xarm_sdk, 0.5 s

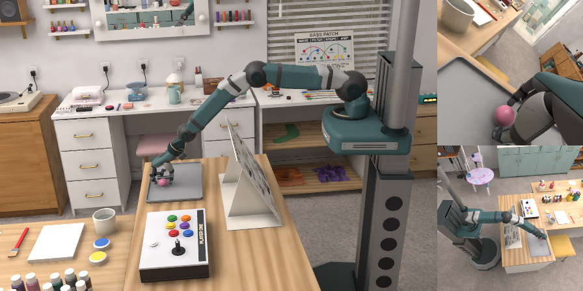R 785 20 26, 0 0 -100, 100 1 0, 28, tips 15 17 124, 15 77 125, 7 43 74. Base. Camera 365 1611 899, 11 -91 -41, -99 -9 -5
arm.set_servo_cartesian([785.2, 20.2, 25.7, -179.9, -0.1, 90.3])
arm.set_gripper_position(246)
arm.move_thumb(15.1, 17.2, 124.4)
arm.move_index(15.0, 76.8, 125.2)
arm.move_middle(6.6, 43.4, 73.7)
base.move(0.0, 0.0, 0.0)

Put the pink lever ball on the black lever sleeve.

arm.set_servo_cartesian([785.1, 20.0, 26.1, -180.1, -0.1, 90.3])
arm.set_gripper_position(175)
arm.move_thumb(15.1, 23.7, 124.0)
arm.move_index(15.0, 70.0, 124.8)
arm.move_middle(6.6, 43.4, 73.8)
